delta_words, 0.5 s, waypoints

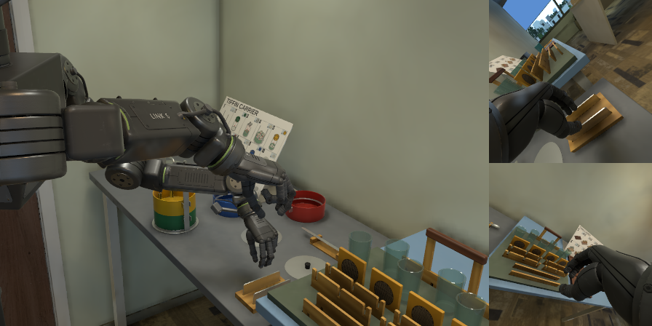R 49 400 775, 20 98 4, 96 -21 20, 19, tips 13 24 105, 20 55 106, 6 55 106, -8 33 56, -18 33 50. L 50 728 1132, 5 100 -8, -57 9 81, 18, tips 13 -24 104, 20 -55 105, 6 -55 105, -8 -34 56, -18 -32 50. Base. Camera 820, 1 38 93, 100 -2 0

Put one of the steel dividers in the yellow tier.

R up 1 tipleft 1 close 1t500500500i500500500r500500500l500500500 L right 9 down 19 near 6 cw 1 close 1t500500499i500500501m500500501r499500500l500500500 B500500500
